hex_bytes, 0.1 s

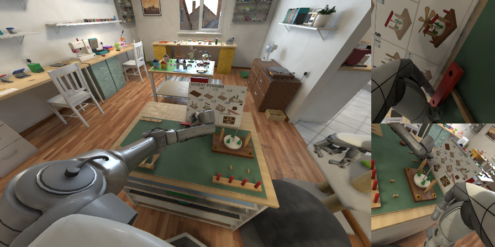R 522 408 259, 0 100 0, -51 0 86, 6, tips 17 35 123, 18 67 124, 7 47 80, -11 44 71. L 48 621 699, -56 82 12, -18 3 -98, 8, tips 16 -34 134, 17 -70 135, 7 -47 80, -11 -43 71. Base. Camera 648, 0 66 75, 100 0 0

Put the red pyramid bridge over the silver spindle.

800800800800800800F10800800800800800800800800800800800800800800800800800800FFF8087E77F48078197F4800800800800800800800800800
